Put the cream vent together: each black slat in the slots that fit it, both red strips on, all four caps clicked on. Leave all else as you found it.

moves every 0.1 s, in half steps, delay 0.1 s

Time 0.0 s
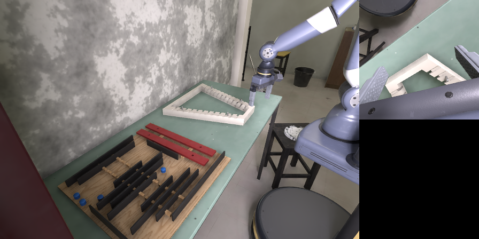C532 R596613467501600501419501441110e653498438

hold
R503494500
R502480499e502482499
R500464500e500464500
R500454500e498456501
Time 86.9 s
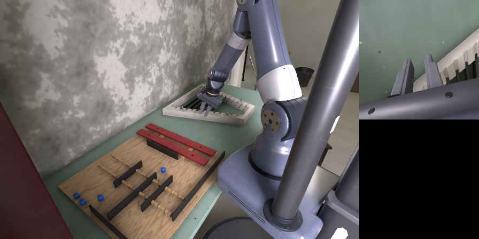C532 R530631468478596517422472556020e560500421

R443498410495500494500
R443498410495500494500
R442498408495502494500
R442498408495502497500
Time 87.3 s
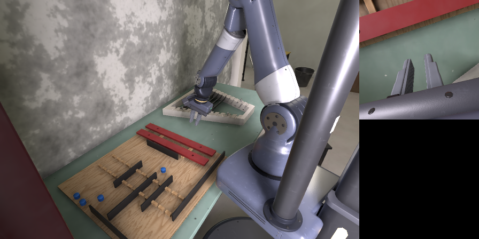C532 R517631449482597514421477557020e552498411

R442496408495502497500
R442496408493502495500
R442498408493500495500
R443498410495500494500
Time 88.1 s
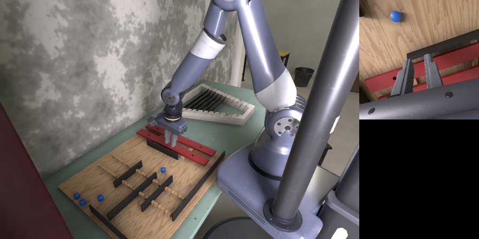C532 R492630409491599509420487559020e537498390

R442496408493502495500
R443496410493502495500
R445498411493500495500
R444500414493500495500
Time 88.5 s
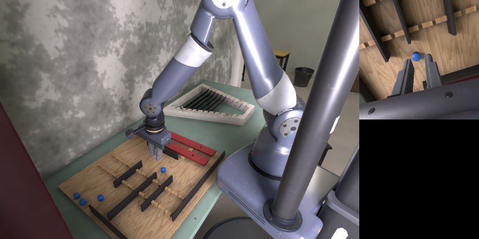C532 R479630389495600505420493560020e530500381

R447504417495500497500
R452510423496500495500
R460522434496500495500
R467534449496500498500
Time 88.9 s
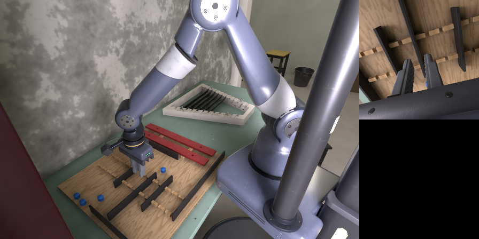C532 R467631372499600503420498560020e522506372

R482536471
R494530489
R501516502
R501506502
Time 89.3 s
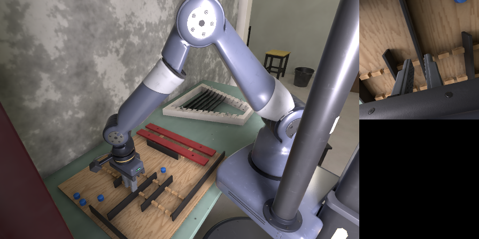C532 R463638364500600501420500560020e515512369

hold
hold
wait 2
R502498503
hold
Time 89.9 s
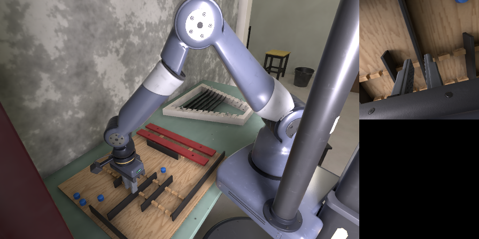C532 R463639364500600501420499560020e515513369

R502498503
hold
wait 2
R503510500
R506522501500502500500
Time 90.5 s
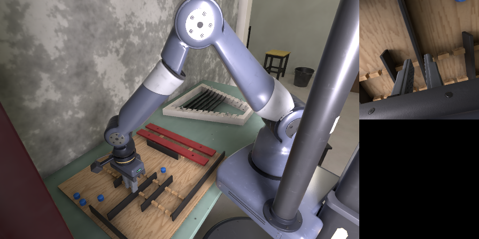C532 R463639365500600501420499560020e515513369

R504530499
R503530500
R501526502
R501522502
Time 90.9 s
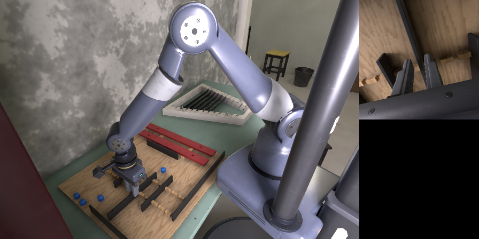C532 R463645365500600501421500561020e511517369

R500512500
hold
hold
R503498500500500500480
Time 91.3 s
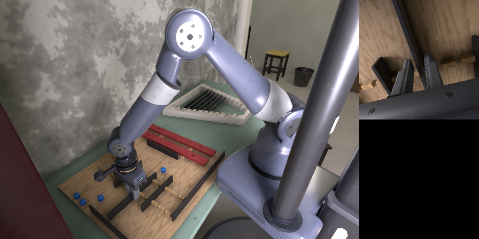C532 R463648365500600501421500561020e510518369

hold
hold
hold
hold
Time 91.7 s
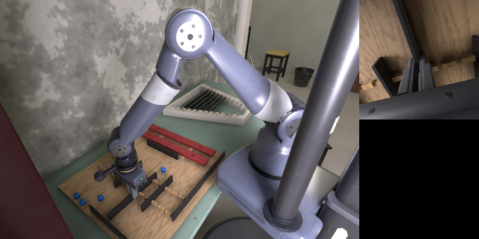C532 R463648365500600501421500561005e510518369

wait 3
R501482502
R503464500
R503444500
R505432503
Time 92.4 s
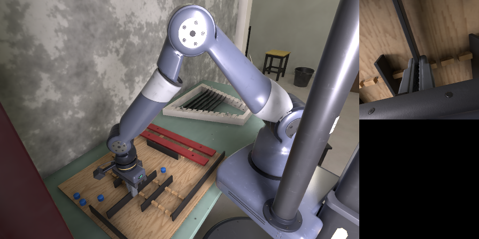C532 R463644365500600501421500561005e512516369

R513430520
R526436538501500502500
R539454561502500503500
R550472578504498505500
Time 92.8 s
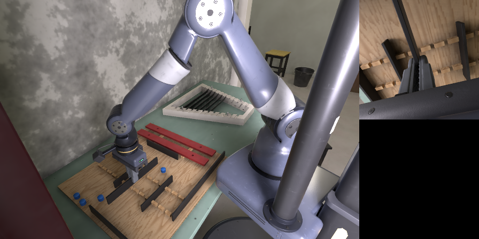C532 R466630369499600501421499561005e522506372

R554488590507498505500
R556496593507500505500
R559498593507500505500
R560498595507500505500
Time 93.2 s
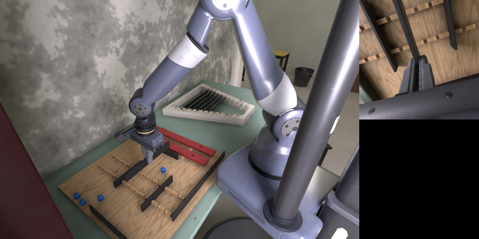C532 R477627387496600504420494560005e531500380

R562500594505500506500
R561500592505500506500
R562498594507500505500
R564498593507500505500
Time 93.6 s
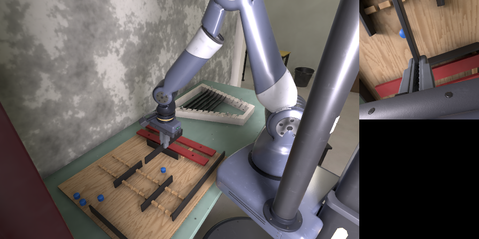C532 R491626410491599508421488559005e540496391

R564498593507500505500
R564498593507500505500
R564498590507500505500
R564498590507500505500
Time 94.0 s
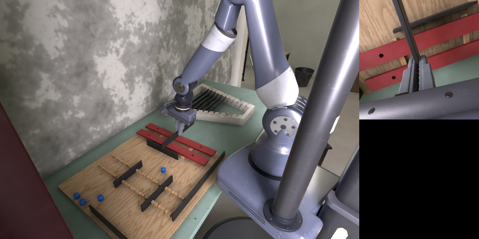C532 R503626427487599511421483559005e546495397

R567498590507500505500
R567498590505500506500
R567498590505498506500
R565498589507498505500
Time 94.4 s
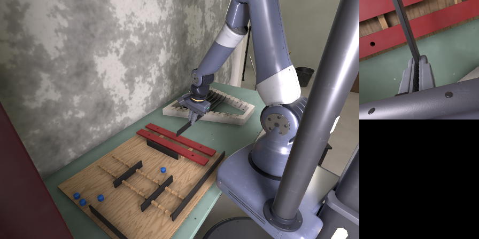C532 R517626446483597515422477558005e554495406

R568500589507500505500
R567498587507500505500
R569498586507500505500
R569498586505500503500
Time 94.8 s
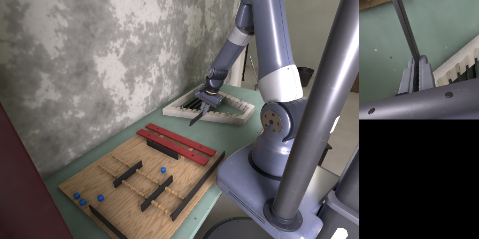C532 R531626465478596518422472556005e562497415

R570498585504500505500
R570498585505500506500
R572498584507500505500
R572496584507498505500
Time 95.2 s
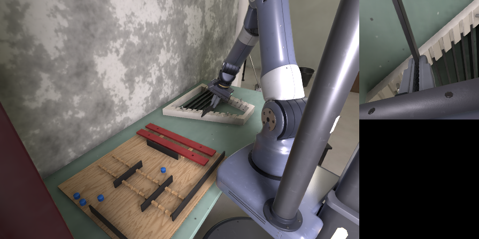C532 R546626484475594521424467556005e571500424

R570498582507498505500
R569502580507500505500
R560510575507500505500
R548520569504500505500
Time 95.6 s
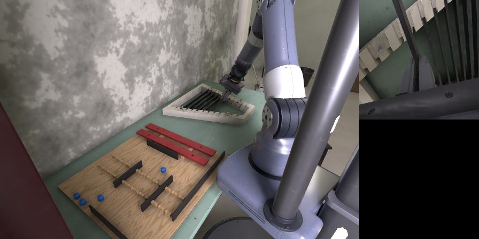C532 R562626502471592525425462553005e580506433

R525536554502500503500
R506546539
R493542523
R489530512
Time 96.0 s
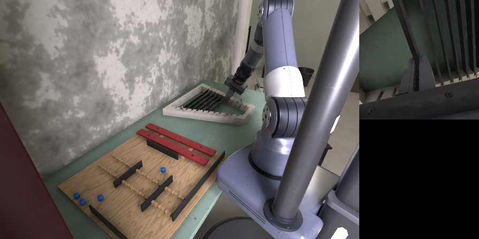C532 R568634514468591526426459553005e584516443

R492516503
hold
hold
hold
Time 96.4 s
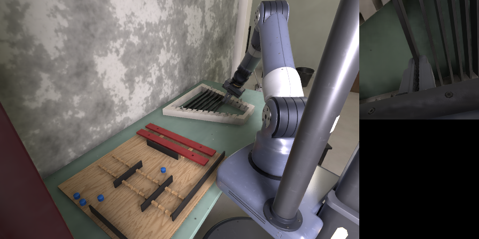C532 R566638516468591526425459552005e583519446

hold
hold
R499498496
hold
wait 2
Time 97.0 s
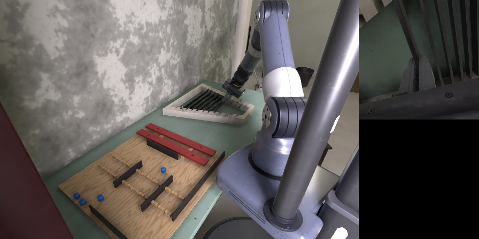C532 R566638516468591526425459553005e583519445

R497502500501500502500
R493506501
R493510501
R494512502
R496510501
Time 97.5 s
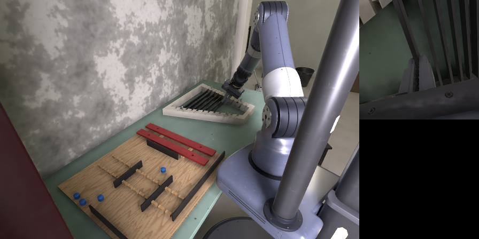C532 R565639516468591527426458552005e583520446

R496508498
R496506498
R494510499
R494512502
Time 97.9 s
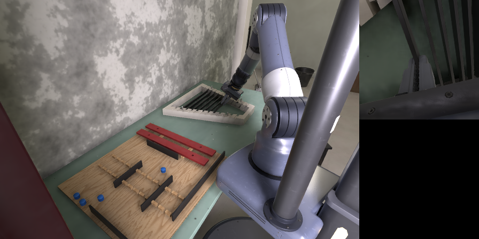C532 R564642516468591527426458552005e582522447

R494516505498498501500
R494520505497498502500
R492520506497498502500
R492514503
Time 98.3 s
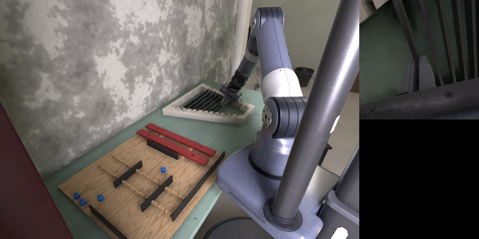C532 R563645517467591525426458552005e582525450

R496508501
R497504500501500502500
hold
hold
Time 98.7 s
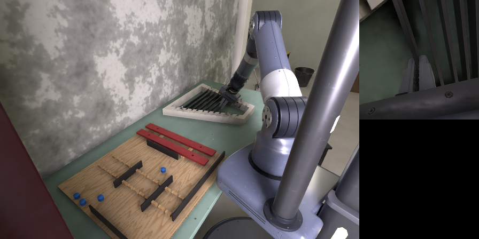C532 R562648518466591524426458552005e581527451

hold
R500498500500500500510
R500498500500500500507
hold
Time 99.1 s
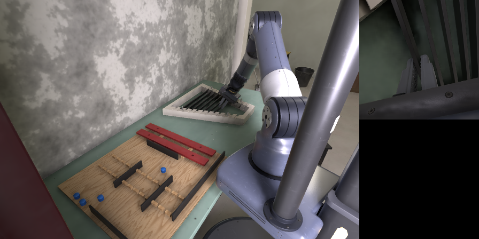C532 R562648518466591524426458552013e581528451

hold
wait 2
R508484494
R514466489
R516450482
